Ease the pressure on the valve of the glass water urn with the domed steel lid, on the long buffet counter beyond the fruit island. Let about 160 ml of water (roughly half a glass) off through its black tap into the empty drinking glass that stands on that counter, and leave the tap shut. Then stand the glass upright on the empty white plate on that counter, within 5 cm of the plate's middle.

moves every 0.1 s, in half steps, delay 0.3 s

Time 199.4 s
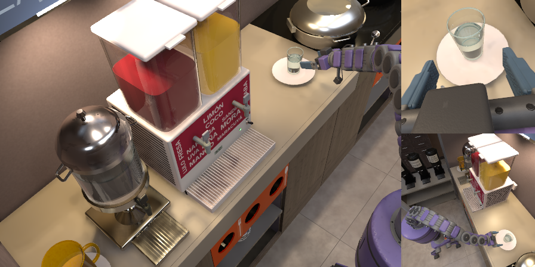C550 R587778577450553569581500559094e627706487

hold
hold
hold
hold
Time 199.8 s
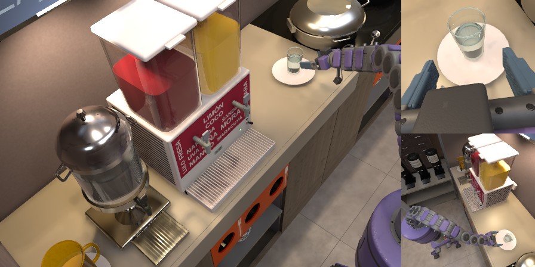C550 R587778577450553569581500559094e627706487

hold
hold
hold
hold
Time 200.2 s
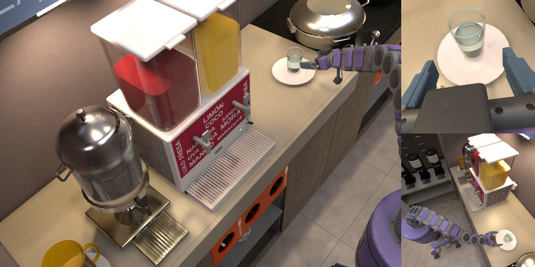C550 R587778577450553569581500559094e627706487

hold
hold
hold
hold
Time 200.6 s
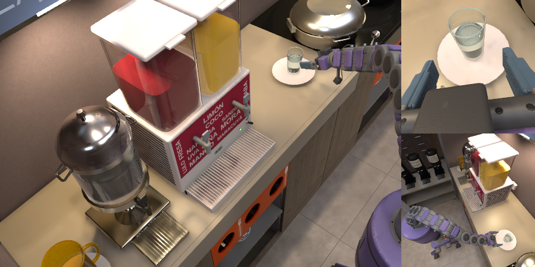C550 R587778577450553569581500559094e627706487

hold
hold
hold
hold
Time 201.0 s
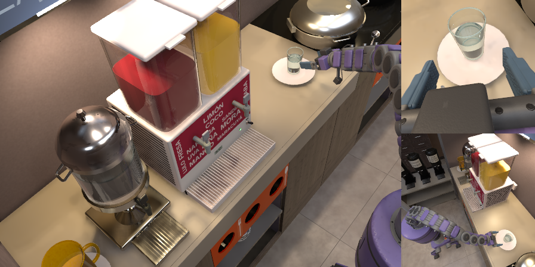C550 R587778577450553569581500559094e627706487

done
